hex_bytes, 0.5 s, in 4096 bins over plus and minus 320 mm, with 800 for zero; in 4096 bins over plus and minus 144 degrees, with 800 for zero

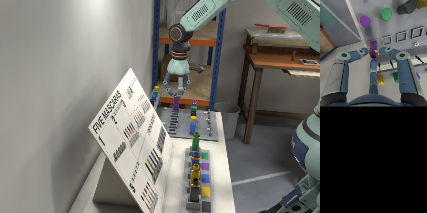R 90 477 1214, 0 100 1, -79 1 -62, 31, tips 0 -22 147, 20 12 147, -21 12 146. Base. Camera 559, 2 41 91, 100 -4 0

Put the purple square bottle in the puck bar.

800800841800800800F3C80084B7E77AA7D27DA8507D37E0800800800
